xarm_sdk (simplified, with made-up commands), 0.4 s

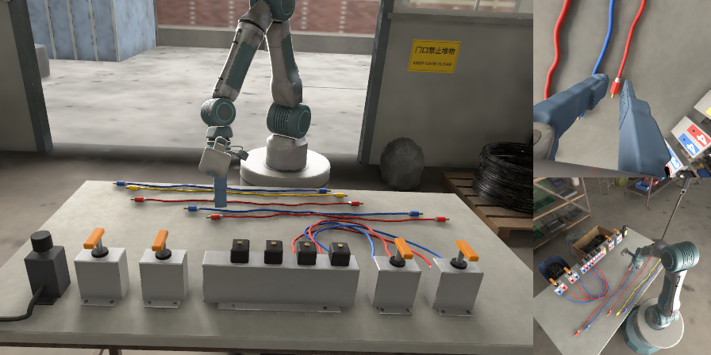R 429 -206 850, 27 5 -96, 95 16 28, 22. Base. Camera 1417 -108 1369, -91 2 -40, 1 100 4
arm.set_servo_cartesian([429.0, -205.7, 850.0, 163.8, -0.3, 99.8])
arm.set_gripper_position(207)
base.move(0.0, 0.0, 0.0)

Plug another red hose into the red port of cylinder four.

arm.set_servo_cartesian([428.7, -207.4, 849.0, 164.1, 0.1, 99.3])
base.move(0.1, 0.0, 0.0)
